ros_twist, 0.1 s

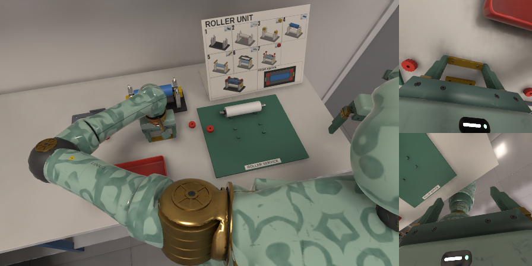R 350 -177 1067, 0 0 -100, -9 -100 0, 110. L 409 390 874, -1 0 -100, -29 96 0, 80. Base. Camera -5 225 1584, 52 3 -85, 7 -100 0

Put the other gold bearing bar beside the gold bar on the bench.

right_twist: {linear: {x: 0.000, y: 0.000, z: 0.000}, angular: {x: 0.00, y: 0.00, z: 0.00}}
right_gripper: {position: 0.110}
left_twist: {linear: {x: 0.000, y: 0.000, z: 0.000}, angular: {x: -0.01, y: 0.00, z: -0.03}}
left_gripper: {position: 0.093}
cmd_vel: {linear: {x: 0.000, y: 0.000}, angular: {z: 0.00}}
